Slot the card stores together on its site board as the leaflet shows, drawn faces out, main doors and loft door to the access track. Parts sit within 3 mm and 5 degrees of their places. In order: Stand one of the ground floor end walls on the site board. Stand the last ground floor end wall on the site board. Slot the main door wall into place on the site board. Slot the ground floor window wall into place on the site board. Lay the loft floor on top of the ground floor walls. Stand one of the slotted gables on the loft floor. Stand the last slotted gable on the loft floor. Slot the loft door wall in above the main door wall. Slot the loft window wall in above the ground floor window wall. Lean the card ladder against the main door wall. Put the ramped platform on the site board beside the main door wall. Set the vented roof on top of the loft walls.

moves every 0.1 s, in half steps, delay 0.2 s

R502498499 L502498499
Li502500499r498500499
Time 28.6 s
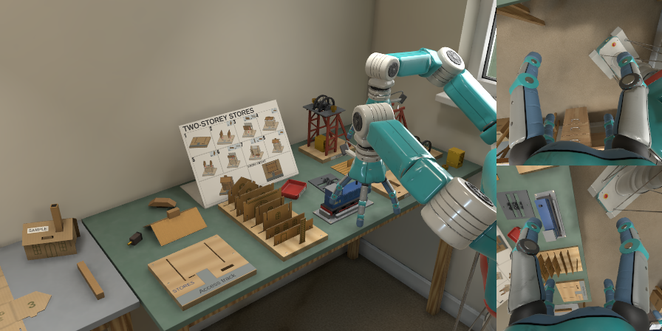C528 R588649574500600500468500405126t500427623i572500623m500572623r428500623e646609616 L562652490500600499533500595126t500573623i573500623m500427623r427500623e585612423

Li508500496r492500496
Li514500492r486500492
Li519500488r481500488
R502496499 L502496499i515500491r485500491
Li511500492r489500492
hold
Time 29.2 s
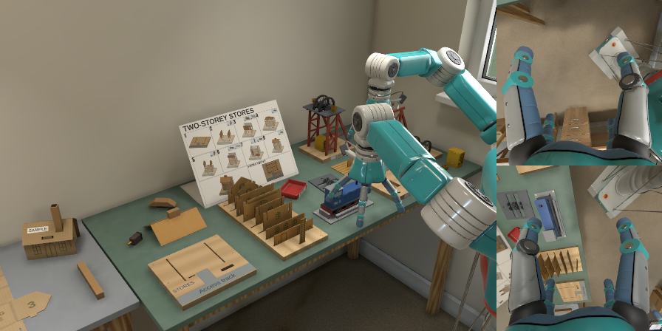C528 R588649574500600500468500405126t500427623i572500623m500572623r428500623e646609616 L562652490500600499533500595126t500573623i582500618m500427623r418500618e585612423

Li503500497r497500497
hold
R502494499 L502494499
R504486499e490508507 L502486499e494502500
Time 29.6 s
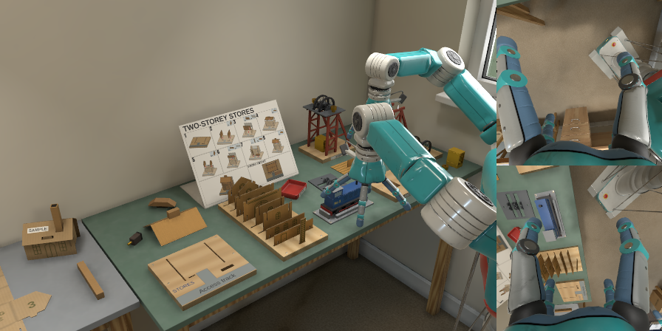C528 R588649574500600500468500405126t500427623i572500623m500572623r428500623e646609616 L562652490500600499533500595126t500573623i595500609m500427623r405500609e585612423

R504474499e484506511 L504474499e487498499
R502466499e484496511 L504466499e489488499
R502456499e487486506 L504456499e492478500
R504448499e488482501 L502448499e493472504
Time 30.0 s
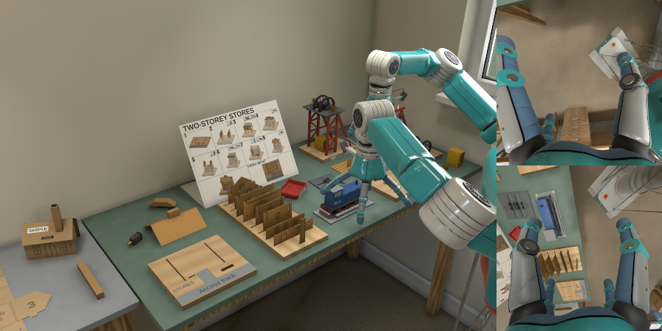C528 R588646574500600500468500405126t500427623i572500623m500572623r428500623e645610617 L562649490500600500533500595126t500573623i596500608m500427623r404500608e584612423

R502444499e489478499 L502444499e495470505
R502450499e491476498 L502450499e497470503
R502456499e494474500 L502456499e497470503
R502458499e494472500 L502458499e497468503
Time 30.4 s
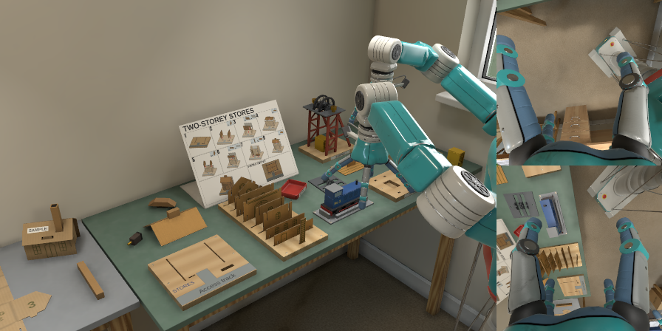C528 R589635574500600500468500405126t500427623i572500623m500572623r428500623e642606618 L562639490500600500533500595126t500573623i596500608m500427623r404500608e582606424

R502456499e494470500 L502454499e498466501
R502454499e494470500 L502454499e498464501
R502454499e496468499 L502454499e499464502
R502458499e496470499 L502456499e498466501
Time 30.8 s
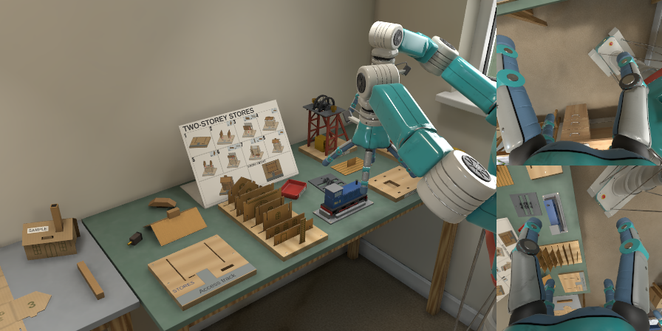C528 R588627574500600500468500405126t500427623i572500623m500572623r428500623e641600617 L562631490500600500533500595126t500573623i596500608m500427623r404500608e582599425

R502456499e496470499 L502456499e496468501
R502456499e495468497 L502456499e497466503
R501456498e495468497 L502458499e498466501
R501458498e494472500 L502458499e498466501
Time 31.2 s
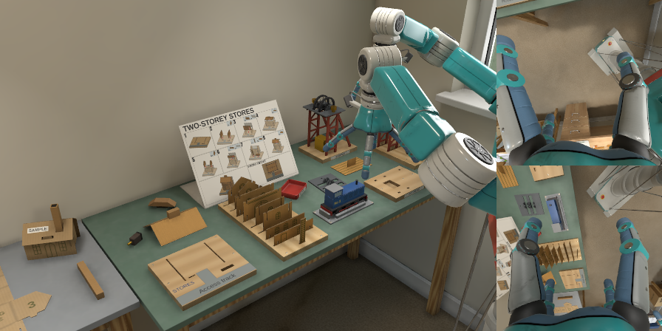C528 R588617574500600500468500405126t500427623i572500623m500572623r428500623e640593617 L562620490500600500533500595126t500573623i596500608m500427623r404500608e581592425

R502456499e494470500 L502456499e497466503
R502454499e496468499 L502454499e497466503
R502456499e493470498 L502454499e497466503
R502458499e493470498 L502456499e497468503
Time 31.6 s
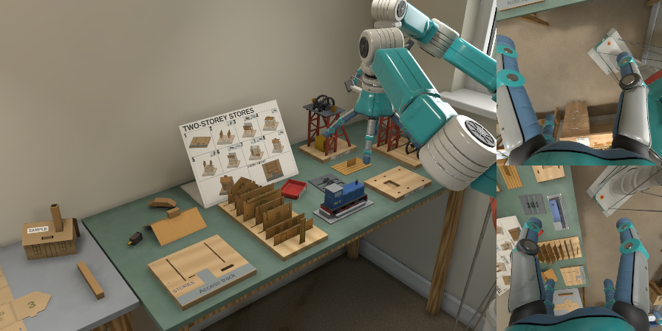C528 R588608574500600500468500405126t500427623i572500623m500572623r428500623e638586617 L562611490500600499532500595126t500573623i596500608m500427623r404500608e581584426

R502458499e496468499 L502460499e496470501
R502460499e498466501 L502460499e494470502
R502464499e501464504 L502464499e494472500
R502474499e501472504 L502474499e494480500
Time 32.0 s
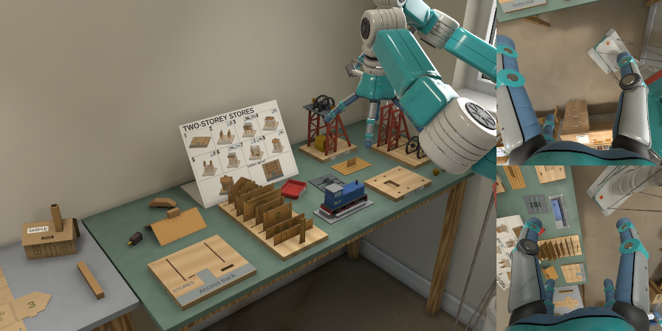C528 R588599574500600500468500405126t500427623i572500623m500572623r428500623e637580616 L562603490500600500532500595126t500573623i596500608m500427623r404500608e580577426

R502486499e501484502 L502486499e494494502
R502494499 Le497504503
hold
hold
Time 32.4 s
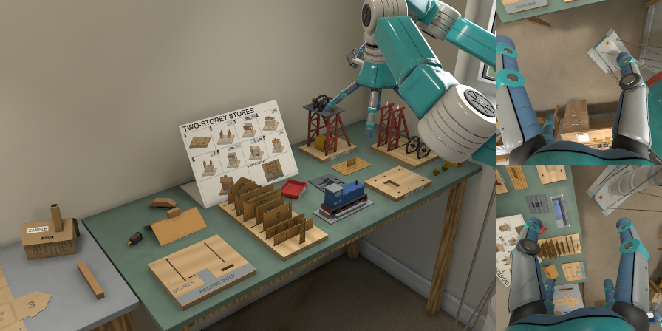C528 R588594574500600500468500405126t500427623i572500623m500572623r428500623e637574617 L562597490500600500532500595126t500573623i596500608m500427623r404500608e579573427

hold
hold
E492503
L502496499 E469513
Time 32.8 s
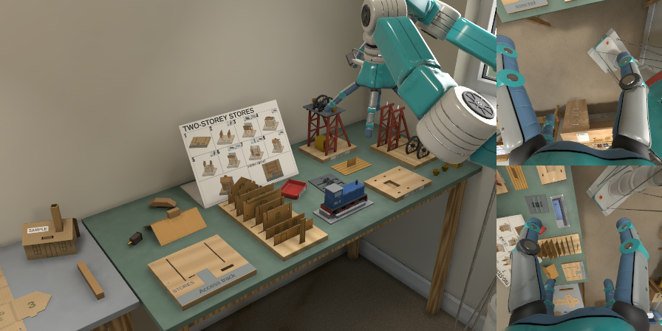C528 R588594574500600500468500405126t500427623i572500623m500572623r428500623e637574617 L562598490500600499532500595126t500573623i596500608m500427623r404500608e578574427

E436526
E403539
E382548
E376551
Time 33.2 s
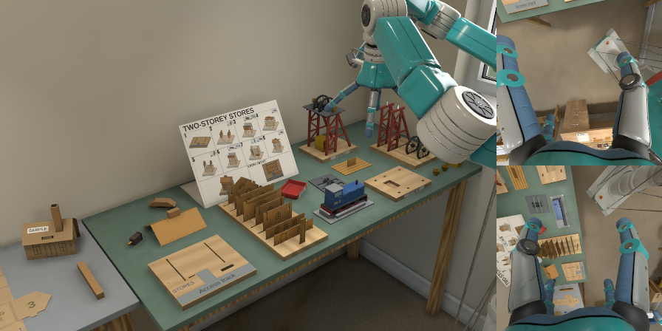C528 R588594574500600500468500405126t500427623i572500623m500572623r428500623e637574617 L562597490500600499532500595126t500573623i596500608m500427623r404500608e579573427

E388546
E416534
hold
hold
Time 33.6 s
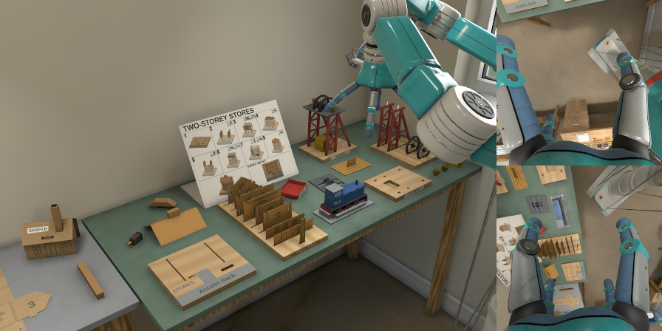C528 R588594574500600500468500405126t500427623i572500623m500572623r428500623e637574617 L562597490500600500532500595126t500573623i596500608m500427623r404500608e579573427

hold
hold
hold
hold
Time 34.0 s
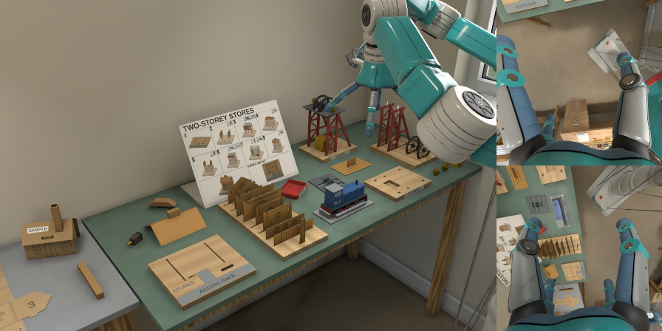C528 R588594574500600500468500405126t500427623i572500623m500572623r428500623e637574617 L562597490500600500532500595126t500573623i596500608m500427623r404500608e579573427

hold
L504522500500490500500t500493500m500507500e504496489
L505552499500476500500t500488500m500512500e509492475
L508582498500462500500t500488500m500511500e506502469
L508604498500452500500t500491500m500511500e497522473
L508618498500446500500t500494500m500511500e491536479
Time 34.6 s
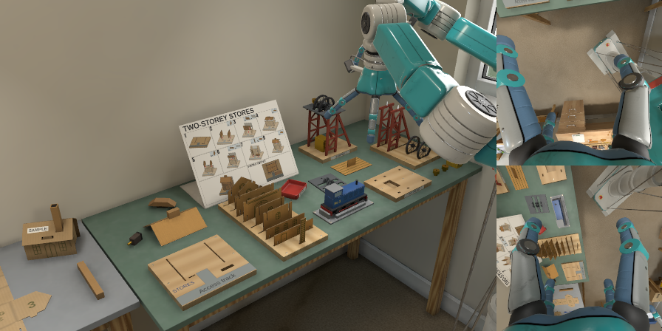C528 R588594574500600500468500405126t500427623i572500623m500572623r428500623e637574617 L562603490500600499525501597119t500566624i596500608m500434624r404500608e579573424

L510620499500446500500t500495500m500511500
L513616498500444500500t500495500m500511500e485554489
L520616498502442501500t500494500m500511500
L532614497502440501500t500493500m500511500
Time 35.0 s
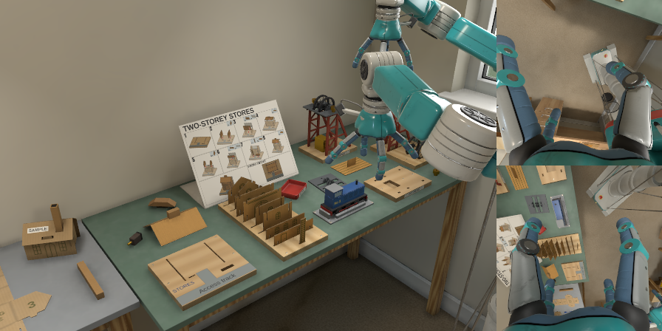C528 R588594574500600500468500405126t500427623i572500623m500572623r428500623e637574617 L564627490500600499487501599096t500556624i596500608m500447624r404500608e578579420

L541608496500438500500t500492500m500512500
L538610498501440498500t500492500m500512500
L529614498500442500500t500492500m500512500
L523618497500444500500t500492500m500513500
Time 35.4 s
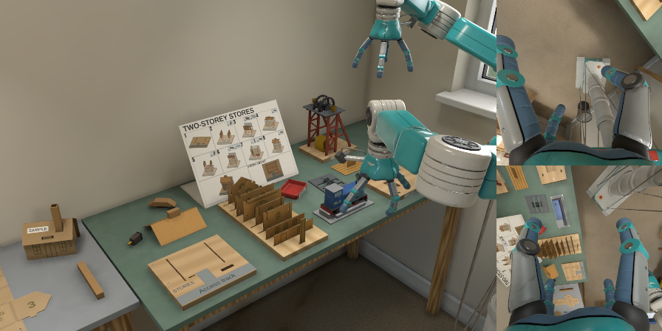C528 R588594574500600500468500405126t500427623i572500623m500572623r428500623e637574617 L570652490500600499446500584075t500548624i596500608m500459624r404500608e576590418

L520614498500446500500t500488500m500513500
L517602498500452500500t500487499m500506499
L514584499502460501500t500487499m500506499e498550512
L512560500502470501500t500490499m500502499
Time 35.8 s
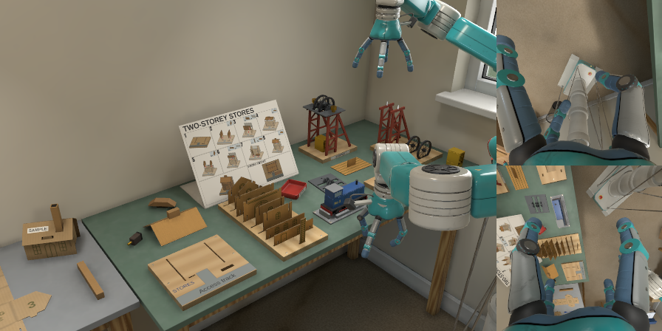C528 R588594574500600500468500405126t500427623i572500623m500572623r428500623e637574617 L575678489500600500417501556051t500538624i596500608m500474624r404500608e573603420

L508538498500480500500t500495498i499500501m500512496r501500501
L505518499500490500500t500498500i500500501m500501500r500500501
L503504499t500497500m500504499
Lt500487495i497500502m500514492r503500502
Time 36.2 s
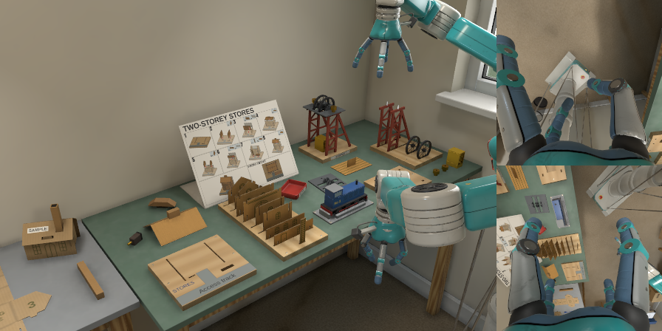C528 R588594574500600500468500405126t500427623i572500623m500572623r428500623e637574617 L577691489500600500407500536033t500525623i596500608m500478623r404500608e573612422

Lt500498501i500500501m500499501r500500501
Lt500494497i498500502m500509496r502500502
Lt500505503i502500498m500490505r498500498
L501494498t500503502
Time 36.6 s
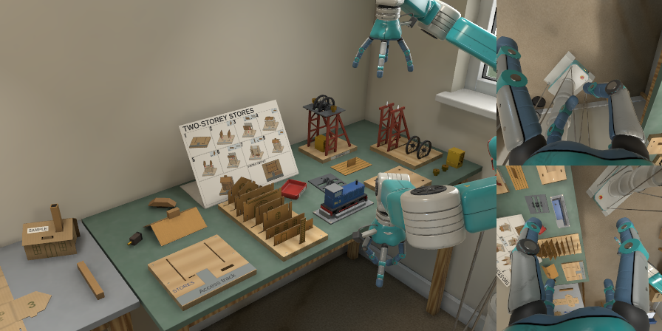C528 R588594574500600500468500405126t500427623i572500623m500572623r428500623e637574617 L577693489500600500406500534013t500516620i594500610m500490618r406500610e573613422

hold
hold
L503496499i502500498r498500498
Li502500498r498500498
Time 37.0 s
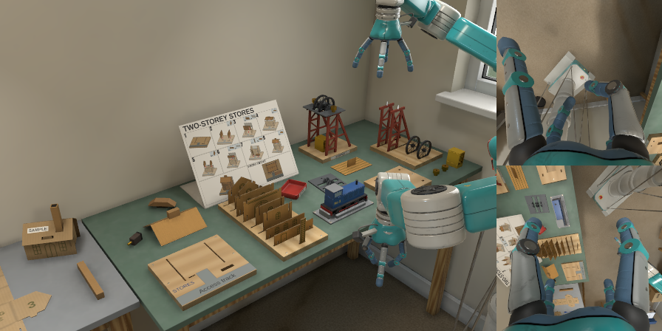C528 R588594574500600500468500405126t500427623i572500623m500572623r428500623e637574617 L577693489500600500406500534024t500520623i594500611m500482622r406500611e573612422

Li502500498r498500498
Li502500498r498500498 B503500500
Li502500498r498500498 B513500500
Li502500498r498500498 B526500500
B539500500
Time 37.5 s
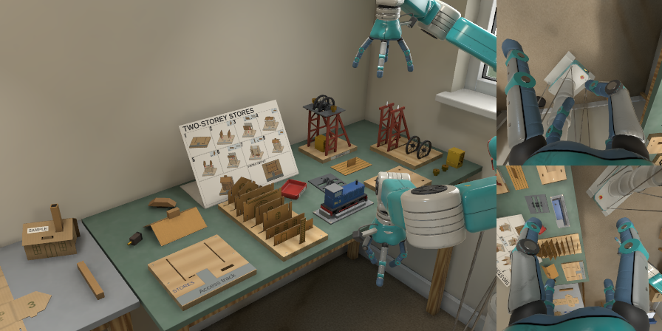C528 R588594574500600500468500405126t500427623i572500623m500572623r428500623e637574617 L577692489500600500406500534028t500521623i592500613m500480623r408500613e573612422

B549500500
Li504500497r496500497 B556500500
B560500500
B562500501
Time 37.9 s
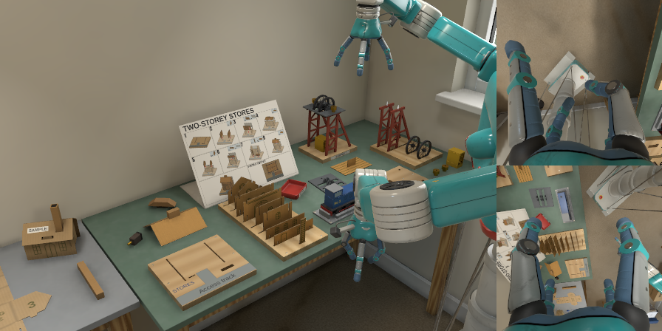C528 R573594580500600500468500405126t500427623i572500623m500572623r428500623e622574622 L562692494500600500406500534028t500521623i590500614m500480623r410500614e558612427

Li503500497r497500497 B559500501
Li503500497r497500497 B552500501
L505496499499500502500i503500497r497500497 B543500501
Li502500498r498500498 B530500501
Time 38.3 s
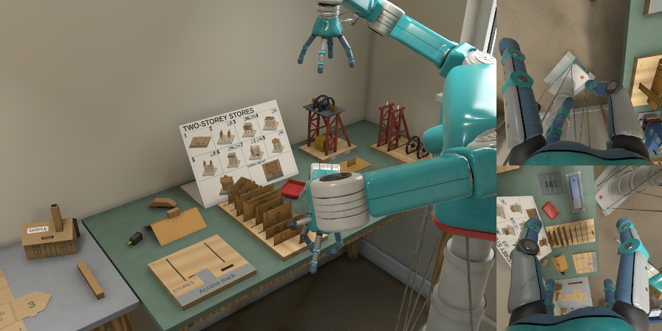C528 R548595588500600500468500405126t500427623i572500623m500572623r428500623e598574630 L537693503500600500406500534028t500521623i594500611m500480623r407500611e534612435

B516500500
B507500496
Li502500498r498500498 B504500487
Li504500496r496500496 B505500472
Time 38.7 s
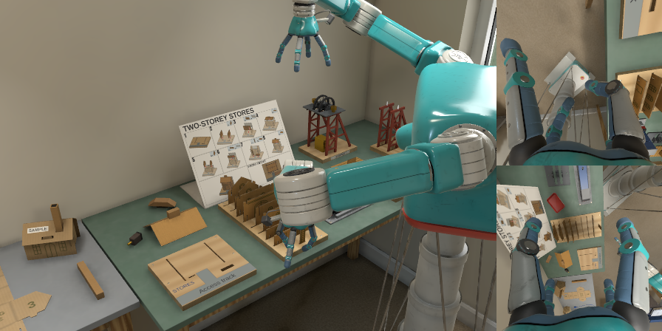C528 R536595592500600500468500405126t500427623i572500623m500572623r428500623e586574635 L525693507500600500406500534028t500521623i592500612m500480623r408500612e521612440

R498500503 B508499457
R500500504 L500498504 B510498446
B512497439
R502498501 B514494435
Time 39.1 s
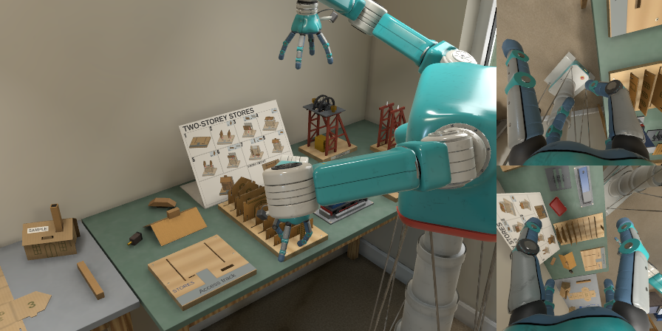C528 R539594598500600500461500408126t500427623i572500623m500572623r428500623e591574638 L522692514500600500408500540028t500521623i592500612m500480623r408500612e513612448

B516492435
B516489438
L500498502 B516487444
B515485450
